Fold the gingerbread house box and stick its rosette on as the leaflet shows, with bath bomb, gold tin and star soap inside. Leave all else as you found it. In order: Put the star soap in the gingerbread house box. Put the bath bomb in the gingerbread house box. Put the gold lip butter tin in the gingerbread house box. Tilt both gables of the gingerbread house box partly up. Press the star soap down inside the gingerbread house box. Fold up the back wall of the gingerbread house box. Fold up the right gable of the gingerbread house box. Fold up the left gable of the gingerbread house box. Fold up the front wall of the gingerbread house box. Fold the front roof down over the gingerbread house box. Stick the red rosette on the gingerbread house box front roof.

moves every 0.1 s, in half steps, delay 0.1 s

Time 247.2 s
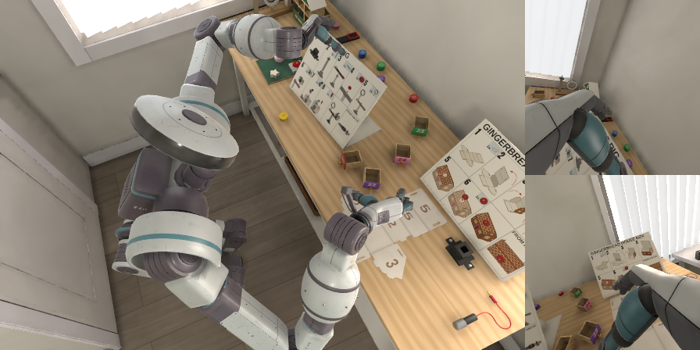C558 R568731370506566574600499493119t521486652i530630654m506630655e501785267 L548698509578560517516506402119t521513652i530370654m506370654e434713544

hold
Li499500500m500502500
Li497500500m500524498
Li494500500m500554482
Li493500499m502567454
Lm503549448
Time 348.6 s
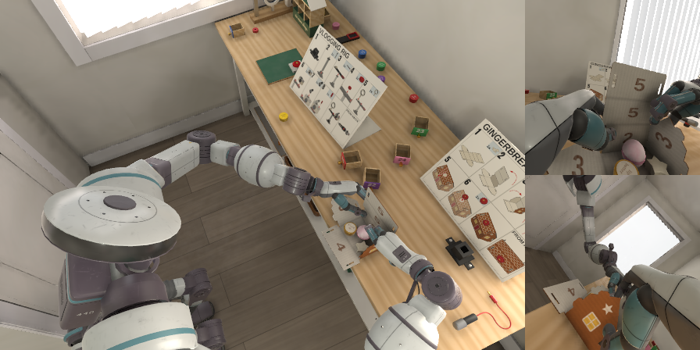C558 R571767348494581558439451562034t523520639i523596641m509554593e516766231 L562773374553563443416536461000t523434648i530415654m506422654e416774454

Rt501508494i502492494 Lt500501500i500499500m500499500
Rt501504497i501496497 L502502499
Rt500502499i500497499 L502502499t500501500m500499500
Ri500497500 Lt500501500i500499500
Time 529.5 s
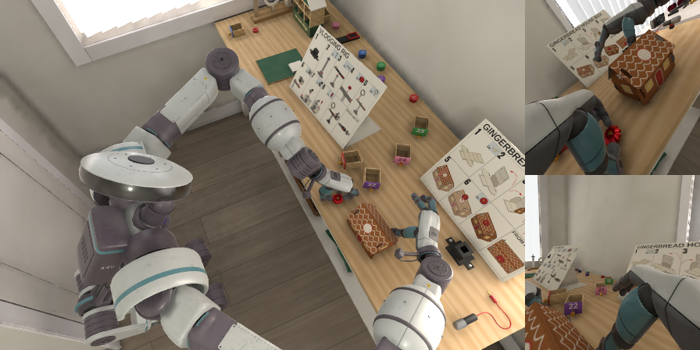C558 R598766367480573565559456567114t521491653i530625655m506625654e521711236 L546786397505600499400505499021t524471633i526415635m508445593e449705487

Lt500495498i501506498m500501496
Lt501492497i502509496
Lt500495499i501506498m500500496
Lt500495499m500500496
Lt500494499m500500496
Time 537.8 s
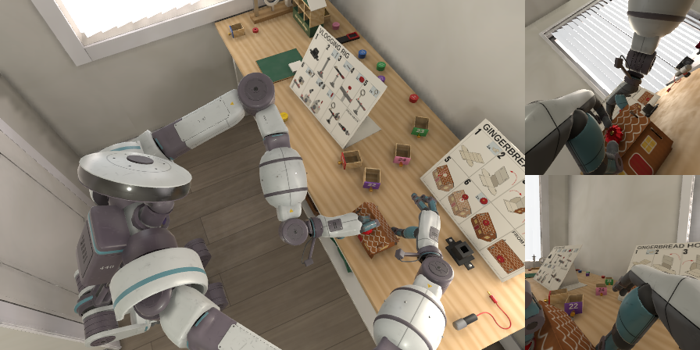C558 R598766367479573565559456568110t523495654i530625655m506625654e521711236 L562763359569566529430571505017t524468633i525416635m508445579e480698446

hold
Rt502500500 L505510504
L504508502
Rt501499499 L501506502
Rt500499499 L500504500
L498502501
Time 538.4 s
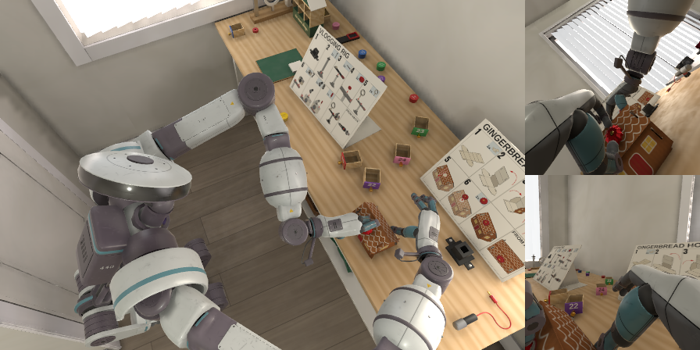C558 R598766367479573565559456568108t525497654i530625655m506625654e521710236 L562763359569567529429571505017t524468633i525416635m508445579e480698446

Rt498498500 L497500499
R500500500500500500500
Rt498498500
Rt498496500 Lt502493497i501509497
Rt498496499 Lt502496498i501506498m500499499
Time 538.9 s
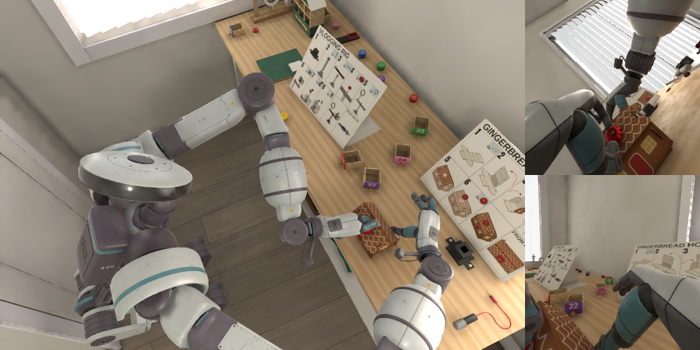C558 R598766368479573565559456568109t523495654i530625655m506625654e521710236 L562763359568567529429570505017t524468634i525416635m508445579e480698446

Lt502497498i501505498
L497502499t502496498i501506498
L496502498t501495498i501507497
Rt500499500 L496502498t501494498i501508497
L496502498t501493498i501509497
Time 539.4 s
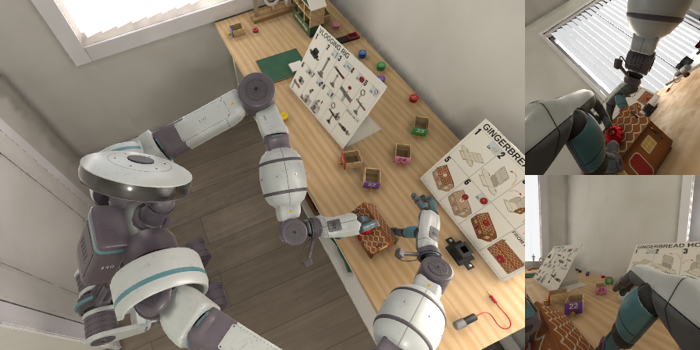C558 R598766368479573565559456568113t521491653i530625655m506625654e521710236 L561763359568567529429570505018t524468633i525416635m508444578e480698446

Lt501492497i501510496
Lt501491497i502511496
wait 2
L497502499
L496502498
L496502498
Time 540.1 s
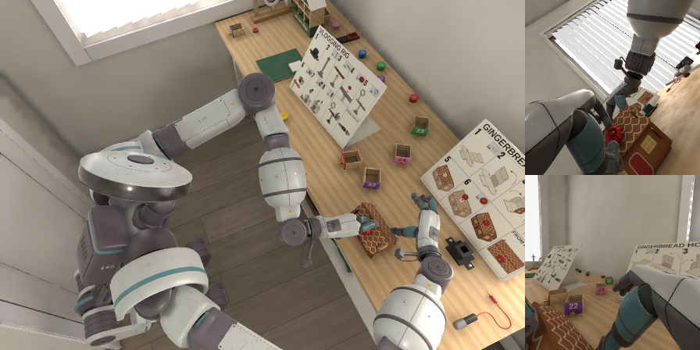C558 R598766368479573565559456568114t521491653i530625655m506625654e521710236 L561763359568567529429571505018t524468634i526417635m508444578e480698446

L496500498e501494494
hold
L497498499
hold
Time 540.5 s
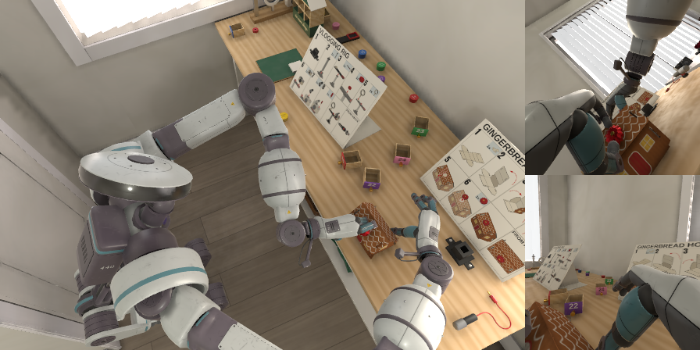C558 R598766368479573565559456568114t521491653i530625655m506625654e521710236 L560763358568567529429570505018t525468634i526417635m508444578e481698446

L500500500
hold
hold
L492490495497498499500
L483480492496496498500
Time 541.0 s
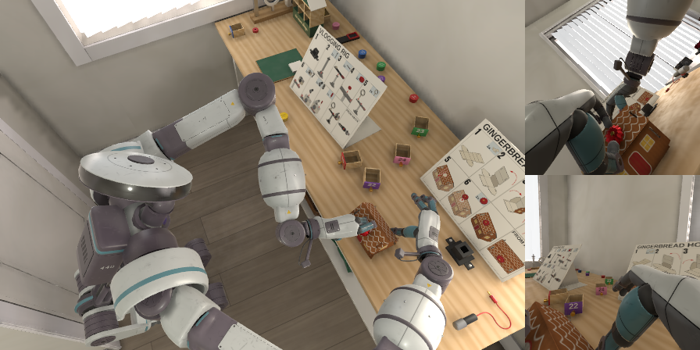C558 R598766368479573565559456568114t521491653i530625655m506625654e521710236 L560763358568567529429570505018t525468634i526417635m508444578e481698446

L480476491492490495500
L484476494487486494500e508504483
L487482494484482494500e511512483
L491486497484482494500
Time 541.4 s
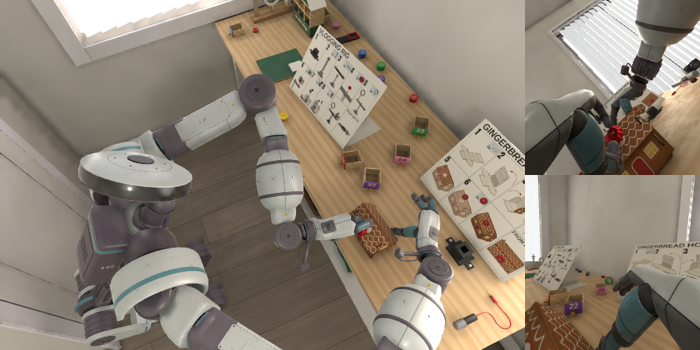C558 R598766368479573565559456568114t521491653i530625655m506625654e521710236 L556758357568567530431572496018t525468634i526417635m508444578e481698444

L499496498484482494500
L506504501485480491500
L509512503485480491500
L512516507485482491500e512538482
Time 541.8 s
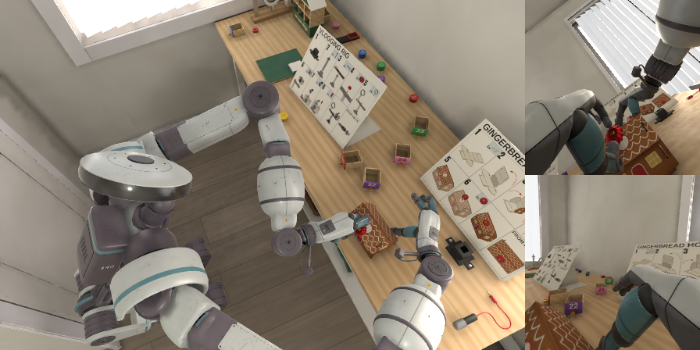C558 R598766368479573565559456568114t521491653i530625655m506625654e521710236 L556757356568567530436574478018t525468634i526417635m508444578e484704441

L510514505487484494500e509528485
L509510503490488495500
R500498500
L501504502
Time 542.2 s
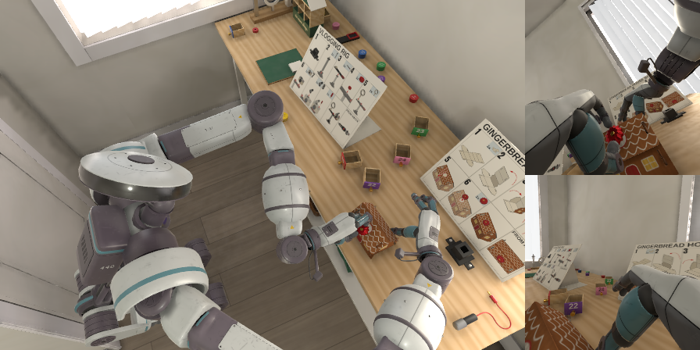C558 R598766368479573565559456568114t521491653i530625655m506625654e521710236 L558759357567567531443574465018t525468634i526417635m508444578e486711438

hold
hold
L507506503
L513514508
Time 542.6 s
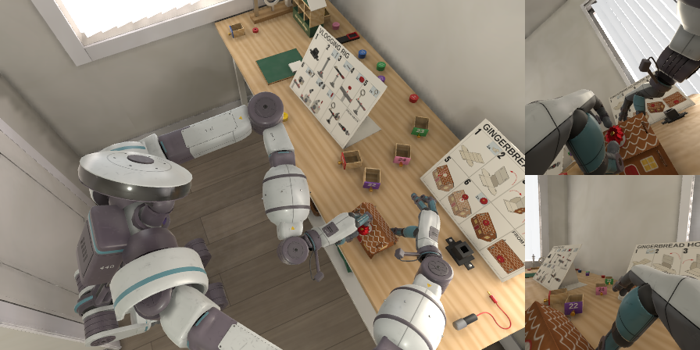C558 R598766368479573565559456568114t521491653i530625655m506625654e521710236 L558760358568567531444574463018t525468634i526417635m508444578e486712438

L513514508
L510510505
L507508503
L507508503
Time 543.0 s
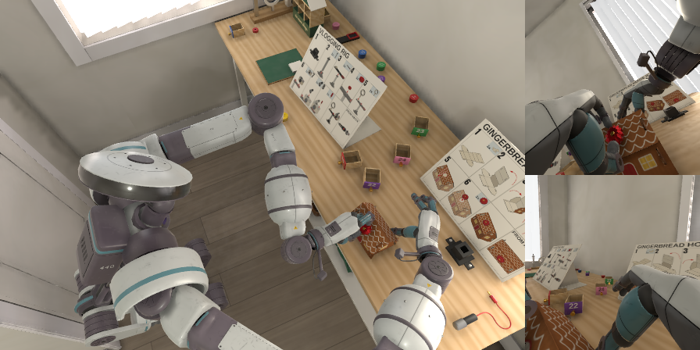C558 R598766368479573565559456568114t521491653i530625655m506625654e521710236 L561763359567567532444574463018t525468634i526417635m508444578e486713438

L507506503
L508508505
L508510505
L508512505
